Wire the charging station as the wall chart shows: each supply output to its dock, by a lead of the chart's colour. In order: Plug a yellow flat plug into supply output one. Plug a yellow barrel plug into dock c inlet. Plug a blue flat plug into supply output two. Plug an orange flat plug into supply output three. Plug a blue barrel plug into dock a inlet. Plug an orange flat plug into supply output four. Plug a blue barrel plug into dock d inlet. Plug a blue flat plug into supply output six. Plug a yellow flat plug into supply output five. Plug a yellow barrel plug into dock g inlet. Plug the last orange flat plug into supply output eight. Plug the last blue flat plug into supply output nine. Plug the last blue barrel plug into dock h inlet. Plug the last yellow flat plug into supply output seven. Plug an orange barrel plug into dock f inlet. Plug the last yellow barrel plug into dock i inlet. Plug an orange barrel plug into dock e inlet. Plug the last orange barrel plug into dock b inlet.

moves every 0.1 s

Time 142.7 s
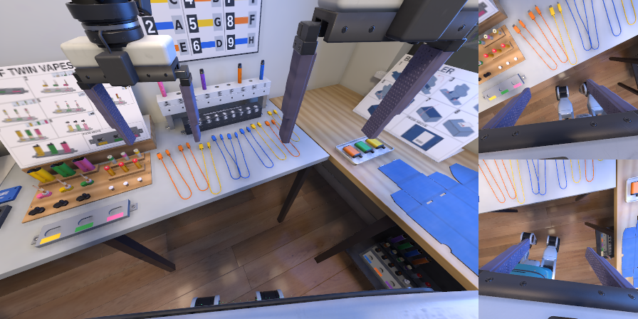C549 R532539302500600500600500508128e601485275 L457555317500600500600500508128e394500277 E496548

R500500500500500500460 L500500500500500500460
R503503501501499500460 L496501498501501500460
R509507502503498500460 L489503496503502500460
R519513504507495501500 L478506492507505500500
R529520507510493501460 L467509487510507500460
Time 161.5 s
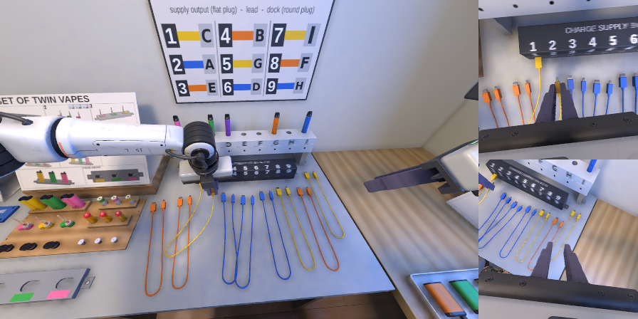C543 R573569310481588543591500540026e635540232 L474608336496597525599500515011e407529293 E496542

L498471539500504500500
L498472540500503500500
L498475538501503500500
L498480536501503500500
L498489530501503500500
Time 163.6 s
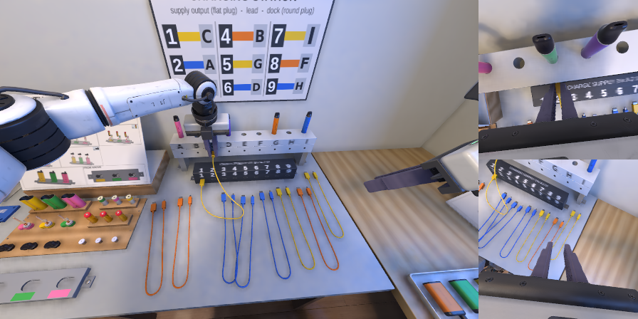C543 R573569310481588543591500540026e635540233 L472596367498597523600500507011e421527298 E496542

L500500499503500500500
L500500498
L500499498
hold
hold
L500499498500500500510
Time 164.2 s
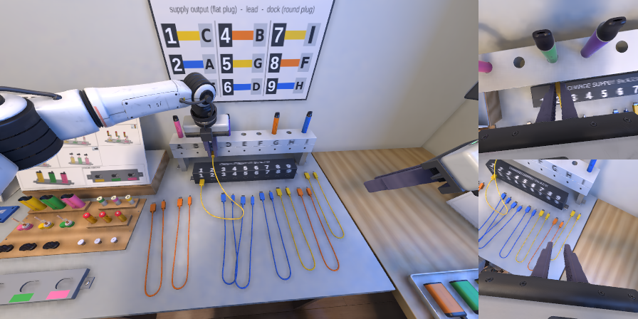C543 R573569310481588543591500540026e635540232 L472596366498597526600500507011e419527296 E496542

hold
hold
hold
L500498499
L500494498
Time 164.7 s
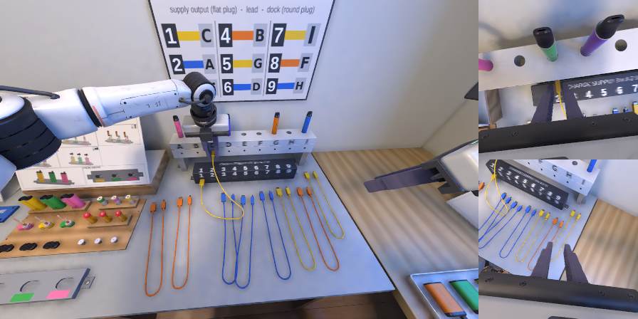C543 R573569310481588543591500541026e635540232 L472595365498597526600500507021e418526296 E496542

L500490492
L501488482
L501493472499499500500e486488494
L501502464499498500500e483491493
L501513460500497500500e483499494
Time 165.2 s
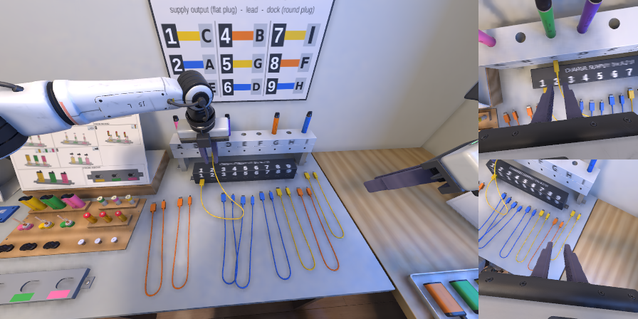C543 R573569310481588543591500541026e635540232 L473592351498596526600500509021e412522294 E496542

L500524462500497500500e486507496
L500530465499497500500
L501528469
L501521475499499500500
L500512483499499500500
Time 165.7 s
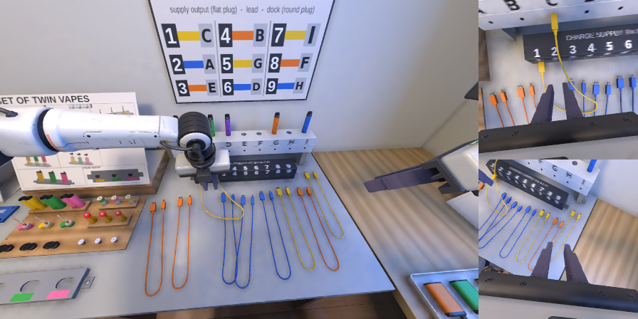C543 R573569310481588543591500541026e635540232 L473605334497596526599500514021e406526292 E496542

L500505491
hold
L500501499
hold
L500500500
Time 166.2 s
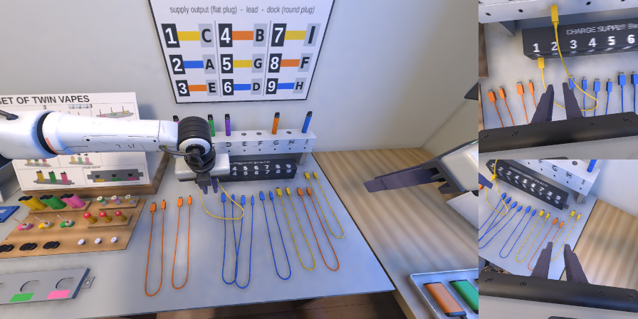C543 R573569310481588543591500540026e635540232 L473606333496597525599500514021e406527292 E496542

L502504501500500500503
L506513502
L509521502
L510524502
L511520502
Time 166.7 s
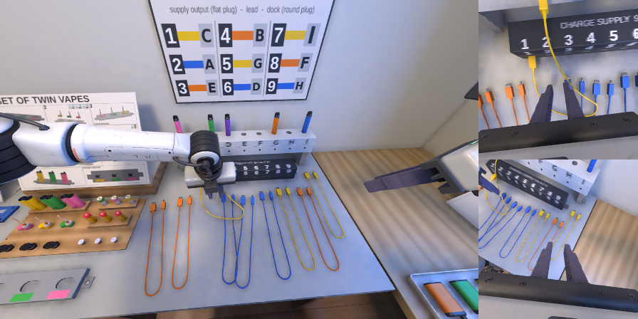C543 R573569310481588543591500540026e635540232 L477616334496597525599500514024e410531294 E496542

L514512502
L514505502
L511502502
L506504501
L503507500500500500500
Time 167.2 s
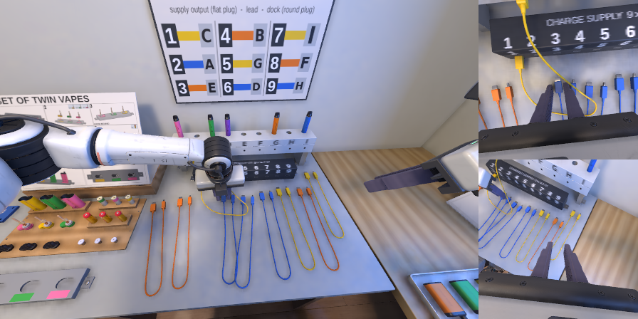C543 R573569310481588543591500540026e635540232 L483619335496597525599500514024e415534296 E496542

L501507500
hold
L499501500
L499500500500500500476
hold
L500501500
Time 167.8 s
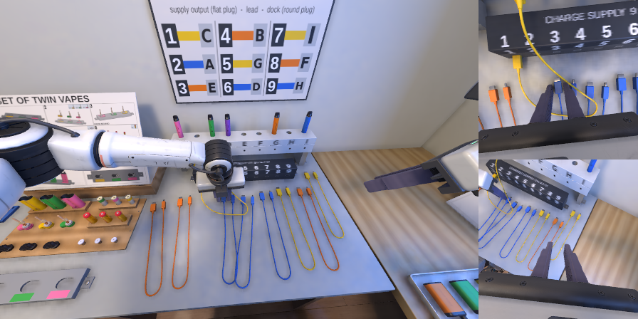C543 R573569310481588543591500541026e635540232 L483620335496597525599500514024e416535296 E496542

hold
hold
hold
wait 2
L498496501
L496492502
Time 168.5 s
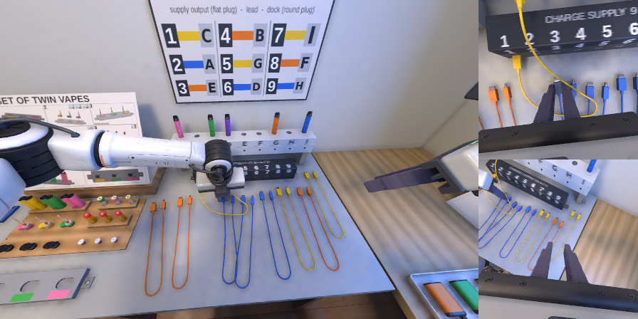C543 R573569310481588543591500540026e635540232 L482620335496597525599500514016e416535296 E496542

L490489504500501500500
L484487507500503500500
L481488512500503500500
L482492514500503500500
L487499515500503500500
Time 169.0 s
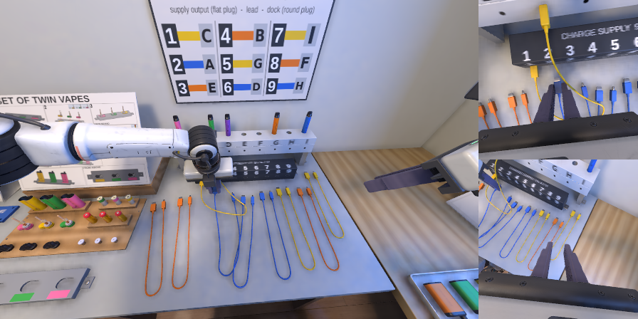C543 R573569310481588543591500541026e635540232 L474614340498597525600500509016e409532294 E496542

L493503515
L497504511
L499503507
hold
L500501501
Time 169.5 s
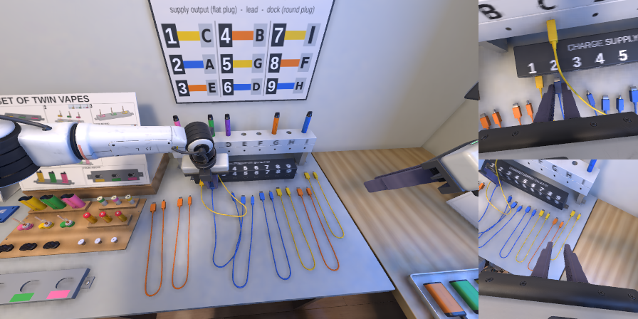C543 R573569310481588543591500540026e635540232 L472616345498597526600500508016e409533294 E496542

hold
L500500500
L500500500500501500500
L500499503
L500499506
L500500508
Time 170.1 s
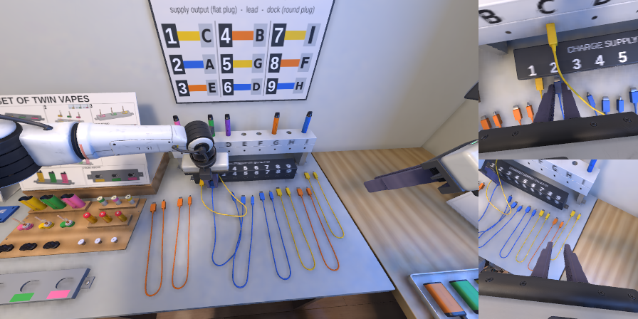C543 R573569310481588543591500540026e635540232 L472616346498597526600500507016e409533294 E496542

L500500510
L499499512
L499499513
L499499514
L499499512503500500500
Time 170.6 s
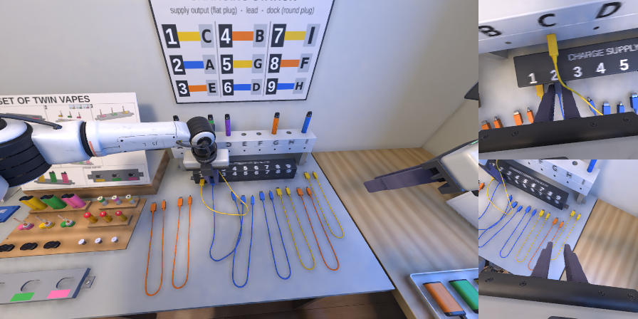C543 R573569310481588543591500540026e635540233 L472616350498597523600501507016e411534295 E496542

L500499504
L500499499
L500499497
hold
hold
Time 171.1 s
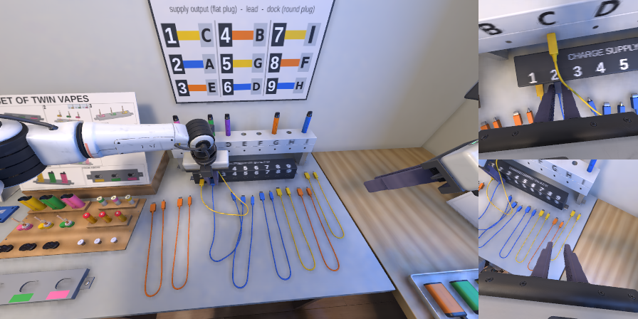C543 R573569310481588543591500541026e635540232 L472616349498596526600500507016e410534294 E496542

L500498498499500500510
hold
hold
L500499499
L500500500
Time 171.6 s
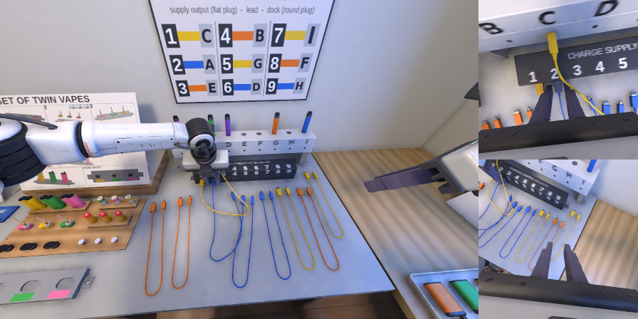C543 R573569310481588543591500541026e635540232 L472615349498597525600500507026e410533294 E496542

L500496498
L501489496
L501479494
L500471492
L497469489
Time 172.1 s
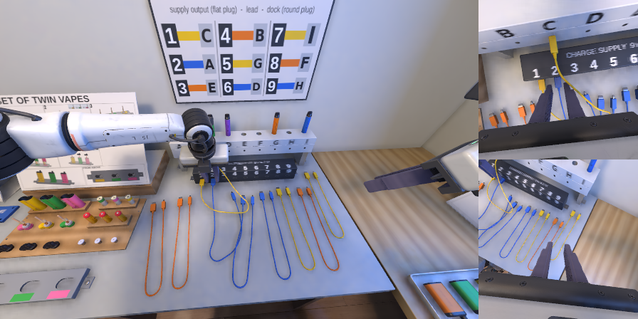C543 R573569310481588543591500541026e635540232 L472607346498597526600500507026e408529293 E496542

L493471487500499500500
L482479485500498500500e481485489
L471489482500497500500
L463501480499495500500
L460510481499495500500
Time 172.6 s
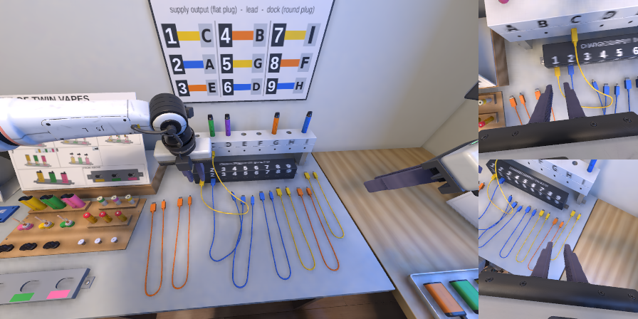C543 R573569310481588543591500541026e635540232 L460598337497597526599500512026e395523286 E496542

L463515482499496500500
L468516485500496501500
L477512489500497501500
L487507494
L494503497
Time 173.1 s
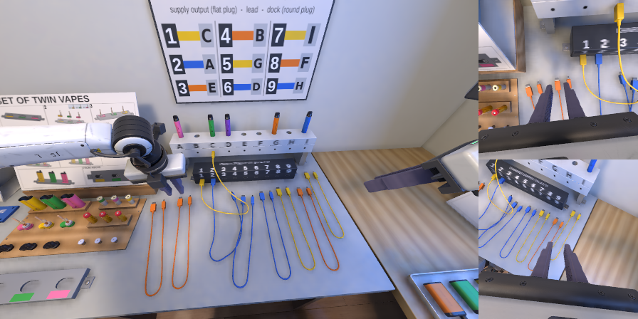C543 R573569310481588543591500541026e635540232 L445604330495596526598500518026e383527277 E496542

hold
hold
hold
L500511501499499500500
L500523501
